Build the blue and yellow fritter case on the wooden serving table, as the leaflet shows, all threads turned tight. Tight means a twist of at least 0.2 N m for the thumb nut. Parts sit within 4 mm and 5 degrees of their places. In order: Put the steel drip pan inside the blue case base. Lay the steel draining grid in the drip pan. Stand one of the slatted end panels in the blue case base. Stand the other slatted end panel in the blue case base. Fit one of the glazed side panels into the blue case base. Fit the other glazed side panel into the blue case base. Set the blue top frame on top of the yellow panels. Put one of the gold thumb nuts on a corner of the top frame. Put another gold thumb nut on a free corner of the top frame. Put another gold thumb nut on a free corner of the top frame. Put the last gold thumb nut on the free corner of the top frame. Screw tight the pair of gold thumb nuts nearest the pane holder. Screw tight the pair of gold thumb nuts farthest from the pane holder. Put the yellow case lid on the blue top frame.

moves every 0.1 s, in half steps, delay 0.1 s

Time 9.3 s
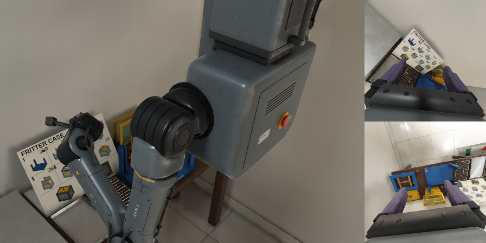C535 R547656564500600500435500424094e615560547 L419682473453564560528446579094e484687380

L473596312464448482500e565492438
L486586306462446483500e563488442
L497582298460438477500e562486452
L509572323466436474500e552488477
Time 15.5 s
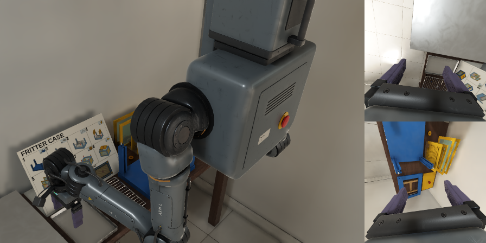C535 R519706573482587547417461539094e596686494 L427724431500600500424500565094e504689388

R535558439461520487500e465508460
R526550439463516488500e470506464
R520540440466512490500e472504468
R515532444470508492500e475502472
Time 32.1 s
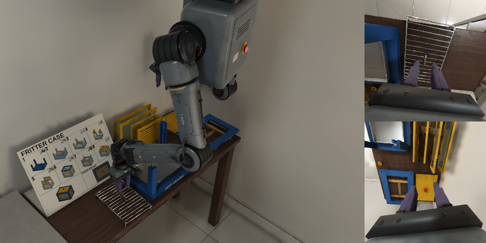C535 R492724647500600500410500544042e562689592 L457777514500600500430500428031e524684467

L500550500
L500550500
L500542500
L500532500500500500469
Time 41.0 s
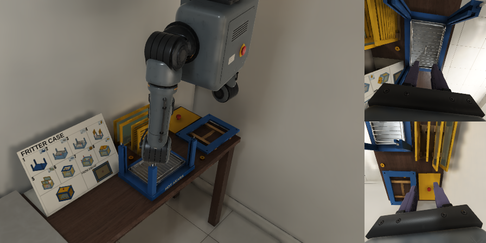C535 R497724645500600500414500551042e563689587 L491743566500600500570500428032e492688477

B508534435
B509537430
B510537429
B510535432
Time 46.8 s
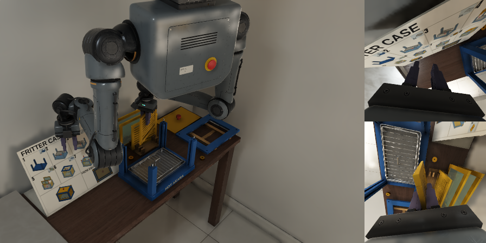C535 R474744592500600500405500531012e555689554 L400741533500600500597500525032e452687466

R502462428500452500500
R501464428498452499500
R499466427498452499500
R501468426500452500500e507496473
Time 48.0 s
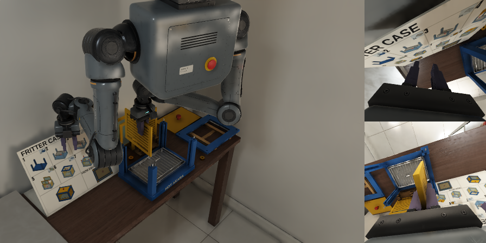C535 R475723542500600500430500428012e561687541 L400741533500600500597500525032e452687466

R501496465500492500500
hold
hold
hold
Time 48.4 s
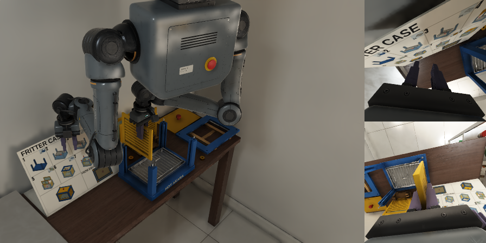C535 R475722536500600500435500424012e561687540 L400741533500600500597500525032e452687466

hold
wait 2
R499514502
R501528502
R501528502
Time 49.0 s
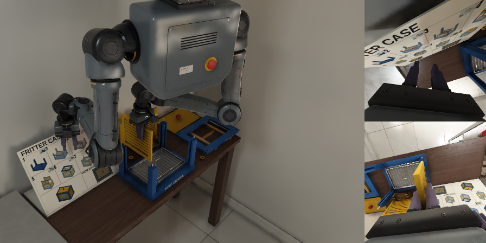C535 R475725536500600500434500425012e561687541 L400741533500600500597500525032e452687466

R500524500499498502500
R500522500
R500518500
R500516500
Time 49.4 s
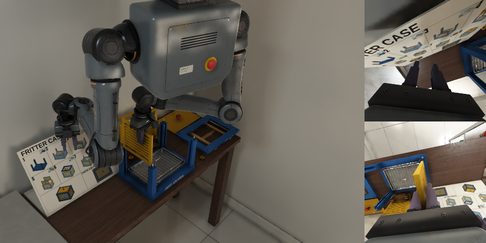C535 R475730536500600500435500424012e562688544 L400741533500600500597500525032e452687466

R500514500
hold
hold
hold
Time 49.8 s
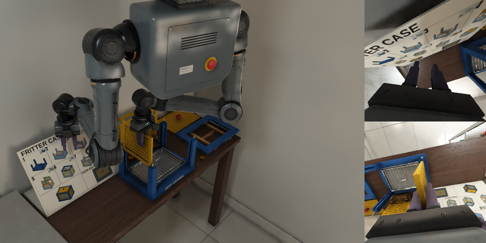C535 R475732536500600500435500424012e563688546 L400741533500600500597500525032e452687466

R500524500
R500548500
R500564500
R498572499
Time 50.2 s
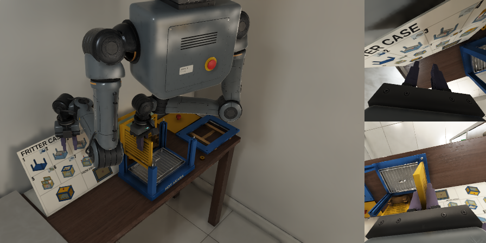C535 R475740536500600500435500424012e563688549 L400741533500600500597500525032e452687466

R500578500
R500578500
R500576500
R500574500
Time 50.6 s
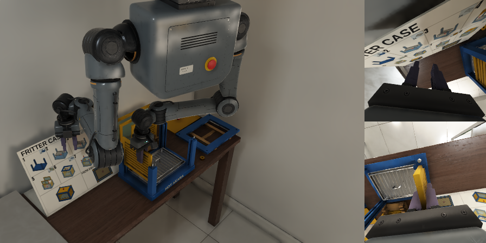C535 R475757536500600500435500424012e560689559 L400741533500600500597500525032e452687466

R502564501
R499548502500502500514e479498523
R500526500
R500510500
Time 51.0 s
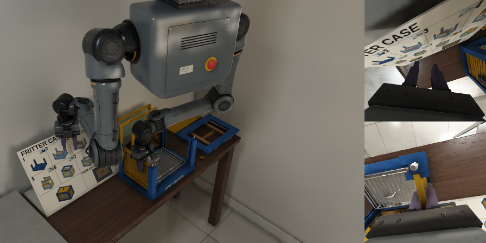C535 R475770536500600500434500425012e555688565 L400741533500600500597500525032e452687466

hold
hold
hold
hold
hold
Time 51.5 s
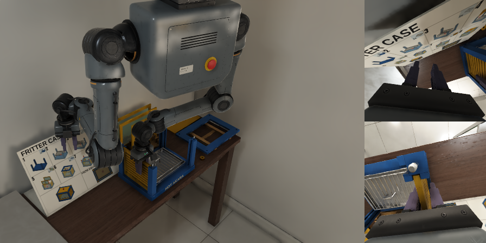C535 R475771536500600500434500425026e555688566 L400741533500600500597500525032e452687466

R500468500
R498432499
R498408506
R496400522500506500500
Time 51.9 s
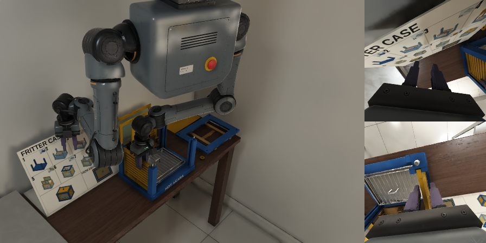C535 R475761536500600500434500425026e557688563 L400741533500600500597500525032e452687466

R493430566500530500500
R488470607501556498500
R485494626501574498500
R483502626500582500500
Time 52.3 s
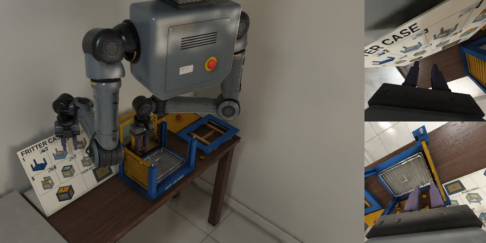C535 R473748553500600499415500447026e562688553 L400741533500600500597500525032e452687466

R485506626500584500500
R483508626502582501500
R483510628502582499500
R485510628502584499500
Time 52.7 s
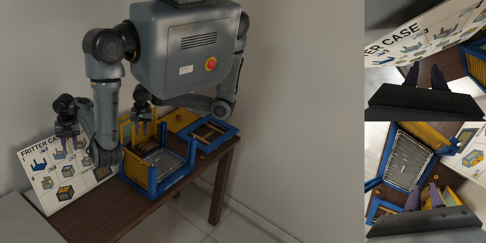C535 R470750581500600499400500508026e557689553 L400741533500600500597500525032e452687466

R483508626502582501500
R485508620502576501500
R486506598500552500500
R490506570500526500500
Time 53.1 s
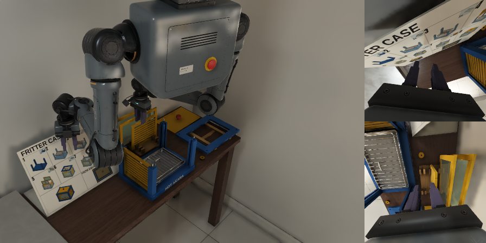C535 R467752608500600499421500562026e545688560 L400741533500600500597500525032e452687466

R494504538502510501500
R499500512
hold
hold
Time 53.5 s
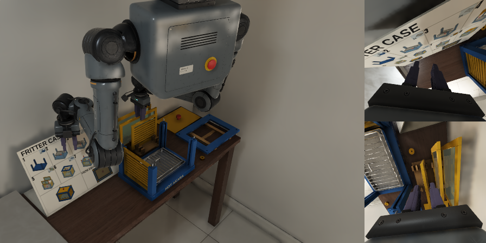C535 R466752615500600500426500567026e540688564 L400741533500600500597500525032e452687466

hold
R501530502500502500500
R501562504
R501576502500502500500e491498518
R500576500
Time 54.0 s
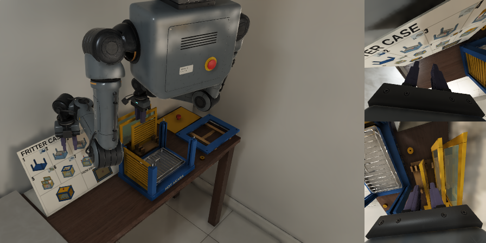C535 R466759615500600500427500568026e539687565 L400741533500600500597500525032e452687466

R502564501
R498546499500500500482
R500526500
R500512500
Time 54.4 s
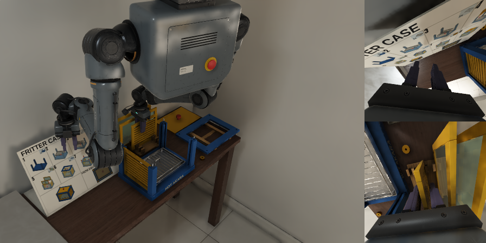C535 R466773615500600500427501569026e537686569 L400741533500600500597500525032e452687466

hold
hold
hold
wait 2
R501476498
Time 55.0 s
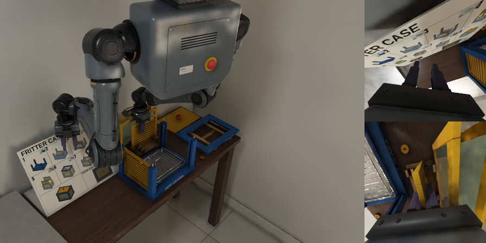C535 R466775616500600500427500568012e536686569 L400741533500600500597500525032e452687466

R501450498
R499432502
R499418502
R499398502
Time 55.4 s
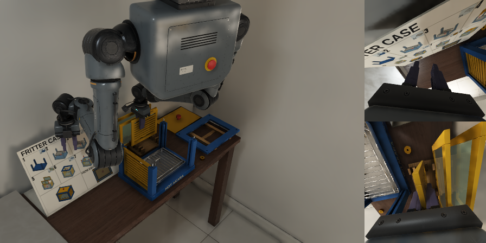C535 R466765615500600500427500568012e539687567 L400741533500600500597500525032e452687466

R500386500500504500500
R500394500500522500500
R498410499500538500500
R498424499500546500500
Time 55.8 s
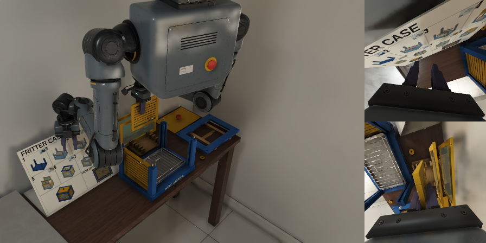C535 R466742616500600500432500574012e541688564 L400741533500600500597500525032e452687466

R502432499501548498500
R514438495501546498500e506500508
R525446492500546500500
R540460484500548500500
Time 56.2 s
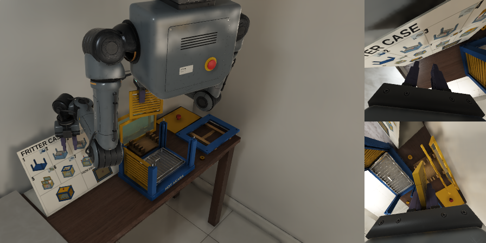C535 R467726615500600501462500593012e542688566 L400741533500600500597500525032e452687466

R551474478500548500500
R559490474500546500500
R561500475498546499500
R561502475499548498500
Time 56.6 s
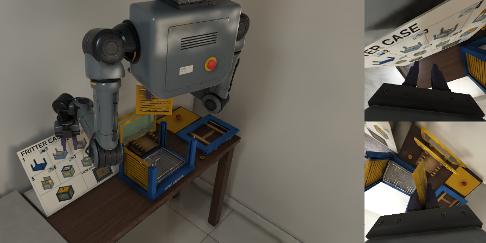C535 R478720610500600501499499600012e552689564 L400741533500600500597500525032e452687466

R561502475501548498500
R561504475500546500500
R561504475500546500500
R561504475500546500500
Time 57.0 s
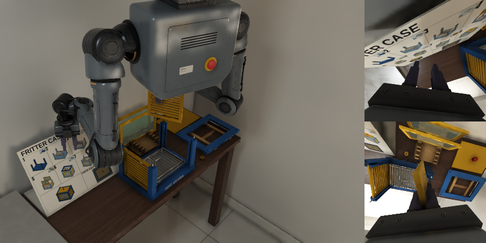C535 R492720605500600500535500594012e566688560 L400741533500600500597500525032e452687466

R560504477500544500500
R556506476501534498500
R549508480501520498500
R530504487500508500500
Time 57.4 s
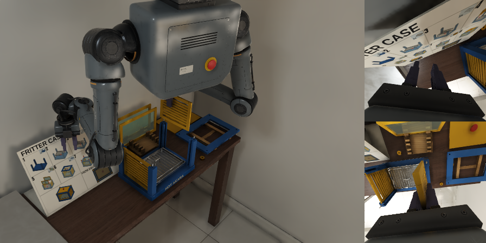C535 R505722599500600501563500578012e580684555 L400741533500600500597500525032e452687466

hold
R499500502
hold
hold
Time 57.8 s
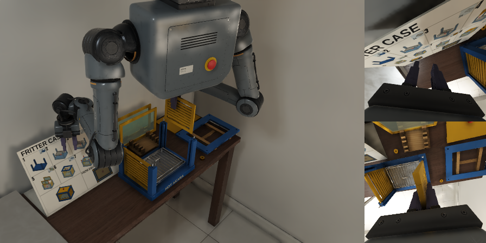C535 R509722597500600501566500575012e584683553 L400741533500600500597500525032e452687466

hold
hold
R500514500498500499500
R500528500
R500530500
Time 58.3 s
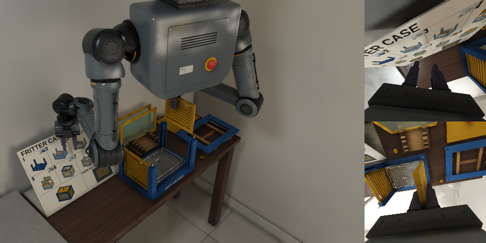C535 R509724598500600500566500575012e584683552 L400741533500600500597500525032e452687466

R502526501
R502522501
R500518500
R498514499
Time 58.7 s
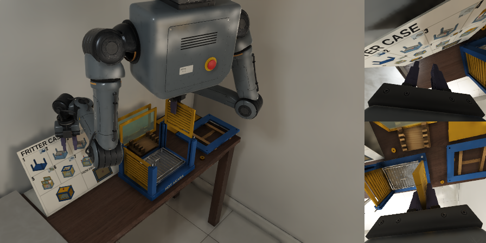C535 R509730598500600500566500575012e582683549 L400741533500600500597500525032e452687466

R500512500
R500508500
hold
hold
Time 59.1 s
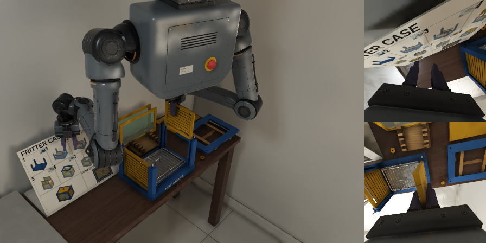C535 R509732598500600500566500575012e582684548 L400741533500600500597500525032e452687466

hold
R500522500
R500548500
R501564498
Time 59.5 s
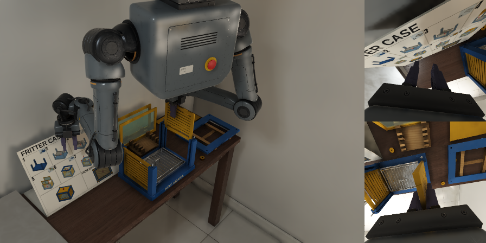C535 R509736598500600500566500575012e581684547 L400741533500600500597500525032e452687466

R500572500
R499578502
R499578502
R500578500
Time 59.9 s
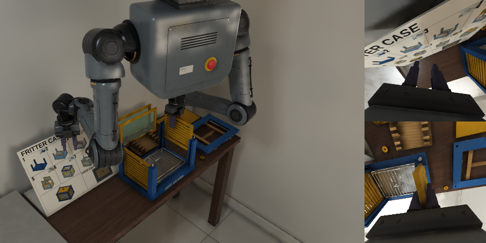C535 R509753598500600499566500575012e574685539 L400741533500600500597500525032e452687466

R501574498
R501562498
R500548500500500500514
R500528500
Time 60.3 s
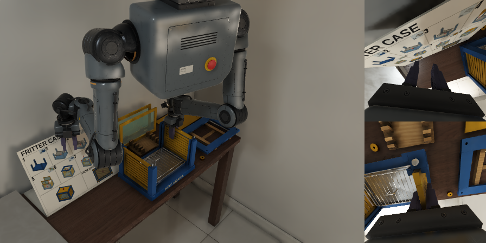C535 R509768598500600500566500576012e564685533 L400741533500600500597500525032e452687466

R500510500
hold
hold
hold
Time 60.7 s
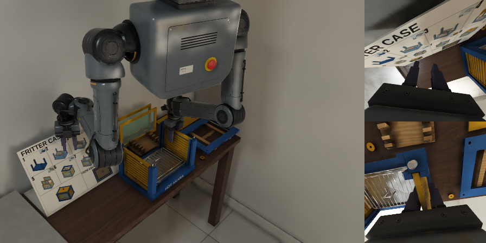C535 R509771597500600499565500576026e561685532 L400741533500600500597500525032e452687466

hold
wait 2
R500470500
R500438500
R501412502
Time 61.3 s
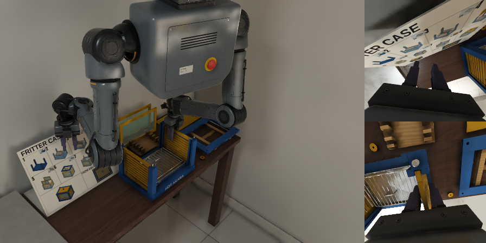C535 R509766597500600500565500576026e563685533 L400741533500600500597500525032e452687466

R493398504500494500500
R462414517500470500500
R430442531500446500500
R409466538498430499500
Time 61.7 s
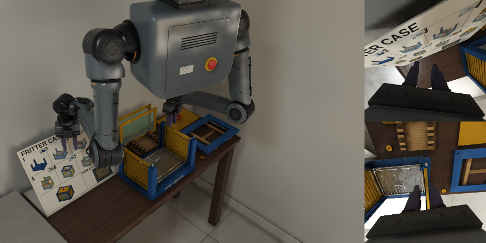C535 R503747600500600500553500585026e573686543 L400741533500600500597500525032e452687466

R407484539498424499500
R407494539499422502500
R409498540499422502500
R407502539500422500500
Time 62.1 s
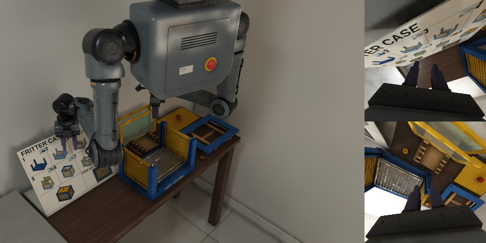C535 R483744609500600500497500600026e558689556 L400741533500600500597500525032e452687466

R407506539500422500500
R411514539499424502500
R419524534499428502500
R439534525501448502500
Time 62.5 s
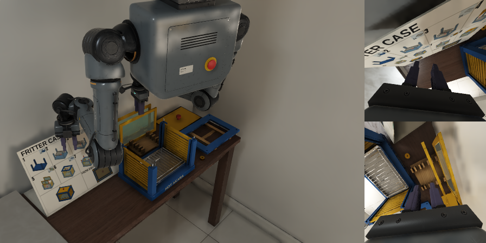C535 R463746618501600500441501581026e539687566 L400741533500600500597500525032e452687466

R465538516501474502500
R486526507500490500500
hold
hold
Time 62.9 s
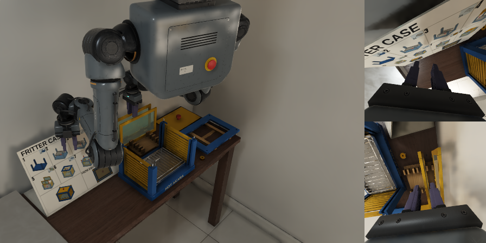C535 R455752621501600500426501567026e530684571 L400741533500600500597500525032e452687466

hold
hold
hold
R511516511
R520534520499502502500
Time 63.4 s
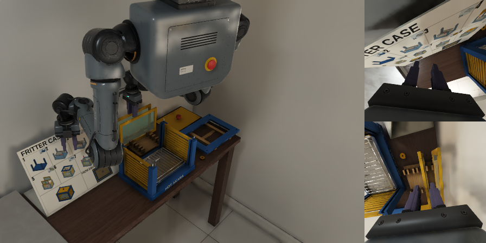C535 R455752621500600500426500568026e530684571 L400741533500600500597500525032e452687466

R516552517
R507564506e495494519
R501562502e490492520
R501554502
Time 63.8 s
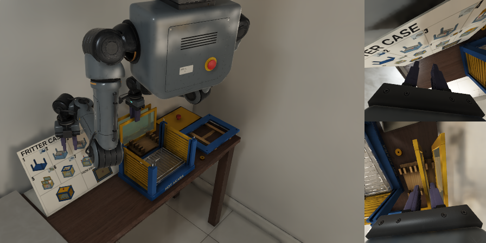C535 R458763623500600500427500568026e530684574 L400741533500600500597500525032e452687466

R499544498
R498532499500500500482
R499520502
R500510500
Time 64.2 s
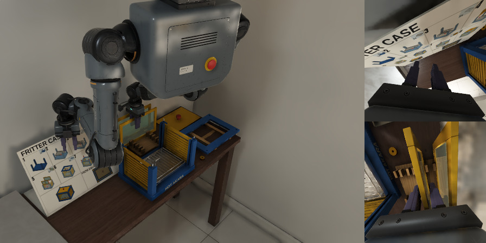C535 R458773624500600500427500568026e527682576 L400741533500600500597500525032e452687466

hold
hold
hold
hold
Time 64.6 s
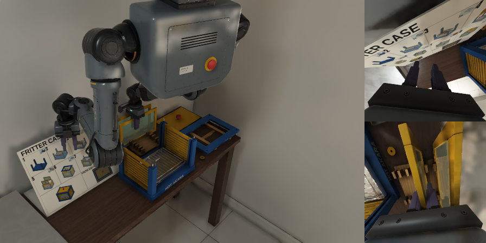C535 R458775624500600500427500568012e526682577 L400741533500600500597500525032e452687466

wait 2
R500476500
R500450500
R499432502
R500418500
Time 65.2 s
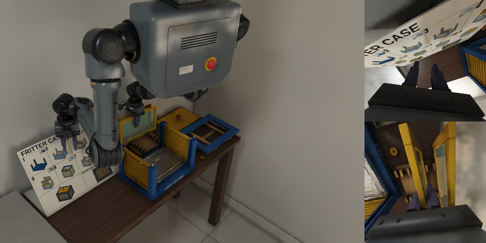C535 R458770624500600500427500568012e528683575 L400741533500600500597500525032e452687466

R503400497
R506388491
R514386479
R522388462501498498500
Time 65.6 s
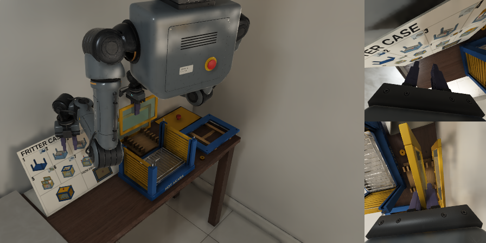C535 R459748623500600500427500568012e533685570 L400741533500600500597500525032e452687466

R534402443
R544418427e542512449
R554440413500498500500
R559460404
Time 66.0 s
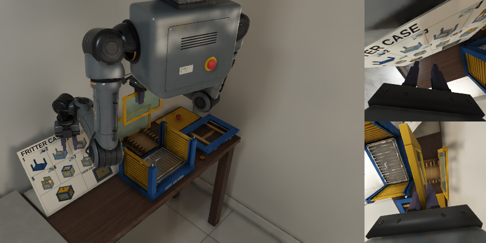C535 R467726611500600500426500568012e541688561 L400741533500600500597500525032e452687466

R562480399
R563492397499498498500
R563498395
R563502395e597484464
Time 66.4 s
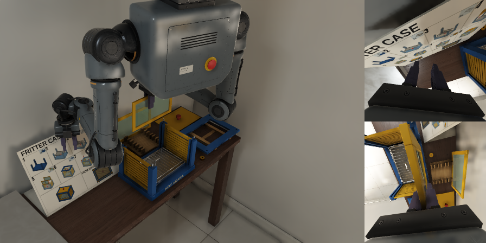C535 R480720589500600500426500567012e559689550 L400741533500600500597500525032e452687466

R566504393500498500500e600476475
R566506393
R563506397
R559504402
